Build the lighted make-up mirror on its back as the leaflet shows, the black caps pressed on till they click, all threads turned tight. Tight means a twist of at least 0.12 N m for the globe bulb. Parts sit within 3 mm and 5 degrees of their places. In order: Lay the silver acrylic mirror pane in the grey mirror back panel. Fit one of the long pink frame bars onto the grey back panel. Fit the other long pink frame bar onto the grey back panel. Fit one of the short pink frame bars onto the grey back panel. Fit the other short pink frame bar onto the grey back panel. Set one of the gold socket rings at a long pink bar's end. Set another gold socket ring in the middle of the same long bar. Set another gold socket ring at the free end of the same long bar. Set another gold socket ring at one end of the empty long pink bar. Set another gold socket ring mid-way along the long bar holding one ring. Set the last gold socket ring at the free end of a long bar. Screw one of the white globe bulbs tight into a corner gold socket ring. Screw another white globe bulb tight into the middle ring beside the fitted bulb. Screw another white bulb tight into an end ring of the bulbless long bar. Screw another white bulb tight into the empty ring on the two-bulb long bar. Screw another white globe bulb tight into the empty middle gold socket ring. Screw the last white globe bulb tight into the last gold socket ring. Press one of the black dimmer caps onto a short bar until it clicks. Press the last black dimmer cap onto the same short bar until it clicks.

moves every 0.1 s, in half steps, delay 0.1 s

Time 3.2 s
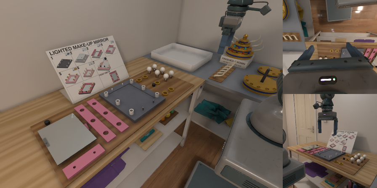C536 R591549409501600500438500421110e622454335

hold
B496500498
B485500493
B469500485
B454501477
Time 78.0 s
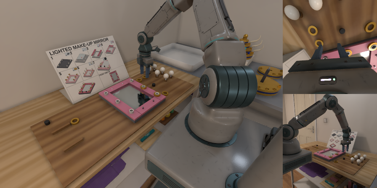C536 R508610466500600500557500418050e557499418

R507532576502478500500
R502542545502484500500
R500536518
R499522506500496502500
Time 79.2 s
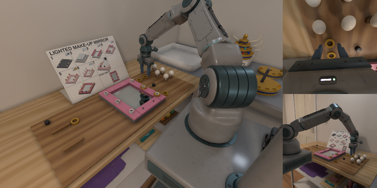C536 R509618480500600500569500428050e556511424

R500520500502500498500
R500538500
R500542500
R500528500
R500514500e503512505
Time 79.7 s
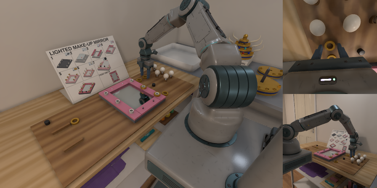C536 R509624480501600500569500428050e555514425

hold
hold
R500504500500498500460
R500504500500498500460
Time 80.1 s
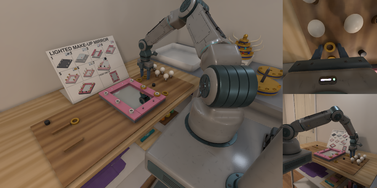C536 R509625480501600500569500428050e555515426

R500504500500500500460
R500504500500500500490
R500504500502500500490
R500504500502500500490
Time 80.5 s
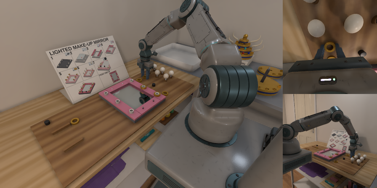C536 R509625480501600500570499428037e555515426

hold
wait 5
R500472500
R495440495
R481418480498498502500
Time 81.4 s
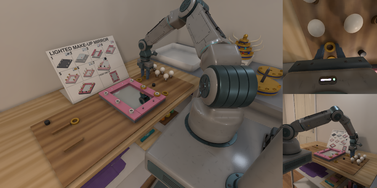C536 R509624480501600500569500428037e555514425

R464424459
R446450440
R434478425
R428496418500498500500
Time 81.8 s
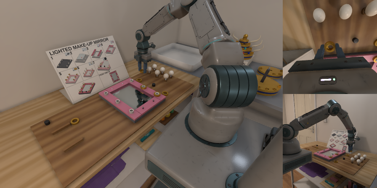C536 R501609471500600500570500429037e552501419

R431502423e462480484
R446510440
R465520461
R483522481
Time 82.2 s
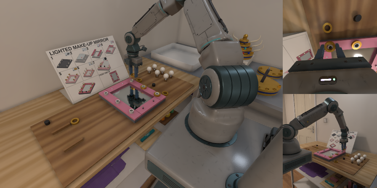C536 R488611458500600501571500429037e545499417

R494516493
hold
R500502500
hold
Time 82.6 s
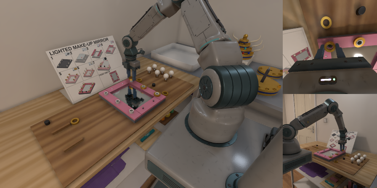C536 R487613456500600500571500429037e544499417

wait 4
R500504500
R498506500500502500500
R498508500500516500500
R500508500500530500500
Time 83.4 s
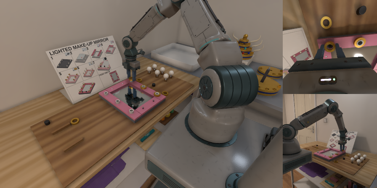C536 R487614456500600500568500427037e543500417

R500506500500540500500
R500504500500542500500
R500502500500542500500
R502502500500538500500
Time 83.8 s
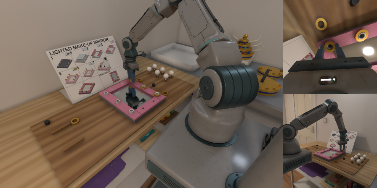C536 R487616456500600500545500410037e540499416

R502502500500524500500
R500502500
hold
hold
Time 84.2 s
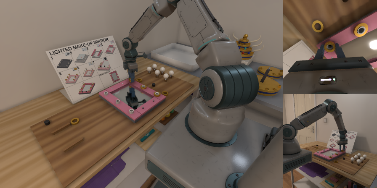C536 R487616456500600500535500406037e539499415

hold
R500508500
R500514500
R500512500
hold
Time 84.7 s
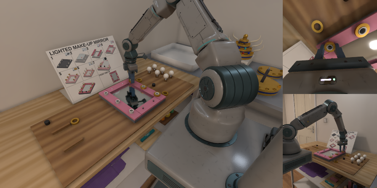C536 R487618456500600500535500406037e539500416

hold
R500500500500500500513
hold
hold
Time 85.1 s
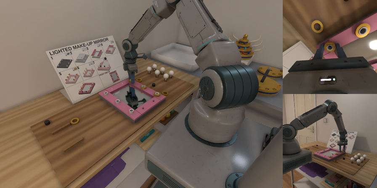C536 R487618456500600500535500406050e539500416

hold
R500494500
R500480500
R500476500
hold
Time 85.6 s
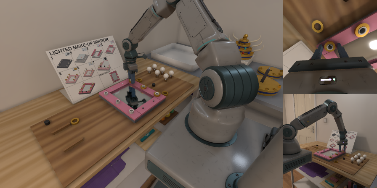C536 R487616456500600500535500406050e539499415

R500498500
R500500500
hold
R500496502
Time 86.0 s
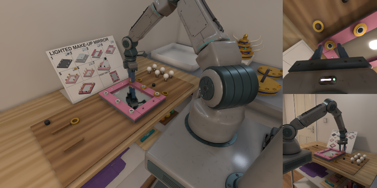C536 R487614456500600500535500406050e539498415

R508486510500490500500
R519474522500478500500
R533478538500470500500
R542492550500466500500
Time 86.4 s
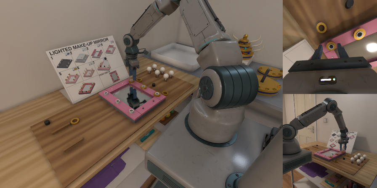C536 R490611460500600500546500411050e544497416

R542508550500464500500
R536520543500466500503
R525530527500474500500
R514536515500482500500e515534519
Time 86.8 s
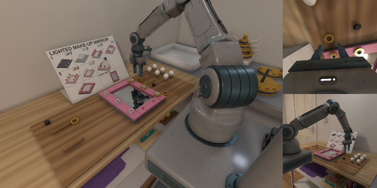C536 R497613468500600500564500423053e549501419

R506528507500488500500
R503516503
hold
R498502500
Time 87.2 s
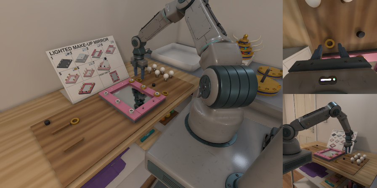C536 R499618470500600500569500428053e551507422

hold
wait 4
R502520500
R502538500502498500500
R502542500
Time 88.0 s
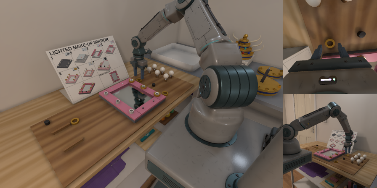C536 R499621470500600500569500428053e550509423

R500528500
R500514500
R500504500
hold
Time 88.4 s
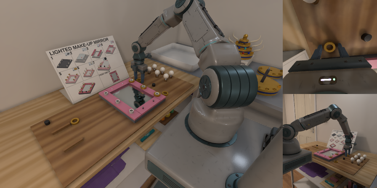C536 R499625470500600501570500428053e549511424

R500502500500500500460
R500502500500500500460
R498502500500500500463
hold
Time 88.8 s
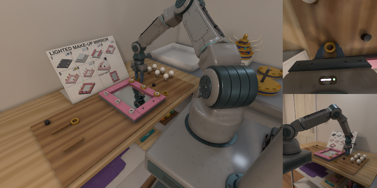C536 R499625470500600500570500428037e549511424

hold
hold
R500470500
R497436497
R483412481
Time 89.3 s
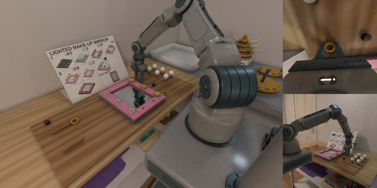C536 R499622470500600500570500428037e550507422

R467420462
R444446441
R430474427498498500500
R424494419
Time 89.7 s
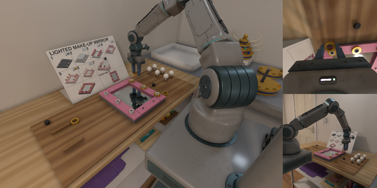C536 R490608461500600501570500428037e545498416

R424500419e453488482
R424500419e450490480
R424500419e448492479
R422500419e443492476
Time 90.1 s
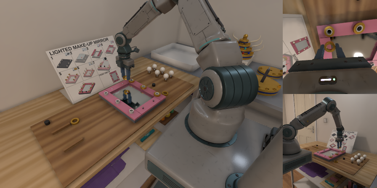C536 R475608445500600500570500429037e535495412

R422500417e443496476
R424500419500498500500
R427504422
R444516441
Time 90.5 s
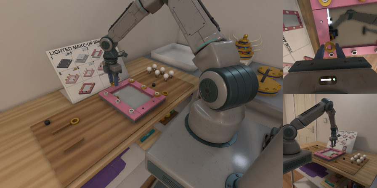C536 R461608430500600500571500429037e526494408

R465528463
R486528485
R495518495
hold
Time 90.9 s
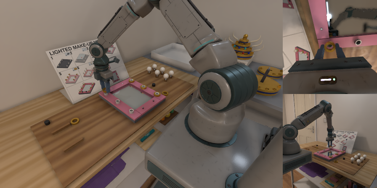C536 R453613422500600500571500429037e518497406

R500502500
hold
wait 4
R500504500
R500508500500502500500
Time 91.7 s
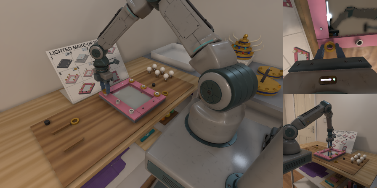C536 R453614422500600500571500429037e518498406

R500510500500516500500
R500508500500532500500
R500506500500540500500
R500504500500540500500
